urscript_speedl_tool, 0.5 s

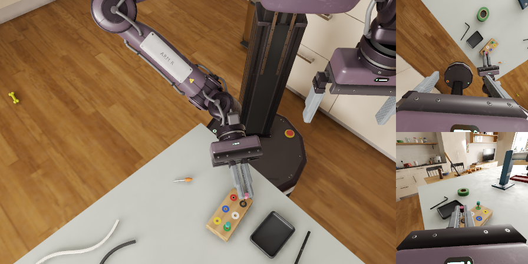R 113 652 292, 19 23 -95, -98 0 -19, 9. L 246 409 320, 0 100 0, -100 0 3, 110. Camera 717, 1 82 57, 100 -1 0

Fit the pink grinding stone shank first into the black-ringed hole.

speedl(in_tool([-0.009, 0.003, 0.005, 0.00, 0.00, 0.00]), a=5) # right
rq_move(254) # right
speedl(in_tool([0.000, 0.000, 0.000, 0.00, 0.00, 0.00]), a=5) # left
rq_move(0) # left
